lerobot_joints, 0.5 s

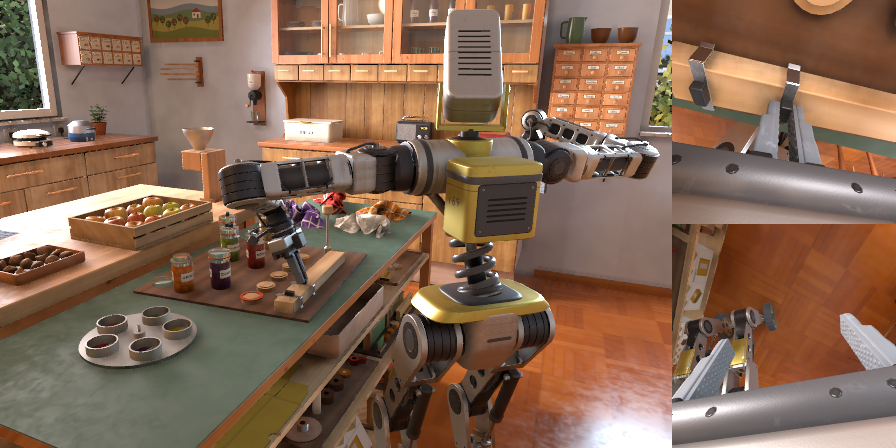R joints 9 87 11 128 -80 107 -140, 295 -360 228, 0 0 -100, 0 -100 0, 110. L joints 92 103 -116 125 98 -76 73, 207 356 55, -22 -31 -93, 82 -58 0, 11. Torso joints 405. Base. Camera -998 619 555, 92 -27 -28, -28 -96 1
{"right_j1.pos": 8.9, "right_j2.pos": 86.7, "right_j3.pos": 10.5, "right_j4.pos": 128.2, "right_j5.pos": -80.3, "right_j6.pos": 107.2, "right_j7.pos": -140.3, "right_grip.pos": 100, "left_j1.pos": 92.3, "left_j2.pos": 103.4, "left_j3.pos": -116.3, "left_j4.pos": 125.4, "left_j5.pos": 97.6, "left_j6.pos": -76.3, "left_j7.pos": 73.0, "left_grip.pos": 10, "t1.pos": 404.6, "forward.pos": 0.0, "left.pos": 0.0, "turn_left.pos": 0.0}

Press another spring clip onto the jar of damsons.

{"right_j1.pos": 8.9, "right_j2.pos": 87.2, "right_j3.pos": 10.2, "right_j4.pos": 128.2, "right_j5.pos": -80.1, "right_j6.pos": 106.7, "right_j7.pos": -140.3, "right_grip.pos": 100, "left_j1.pos": 94.6, "left_j2.pos": 106.5, "left_j3.pos": -108.6, "left_j4.pos": 125.3, "left_j5.pos": 102.4, "left_j6.pos": -84.7, "left_j7.pos": 74.1, "left_grip.pos": 0, "t1.pos": 404.6, "forward.pos": 0.0, "left.pos": -0.1, "turn_left.pos": 0.0}
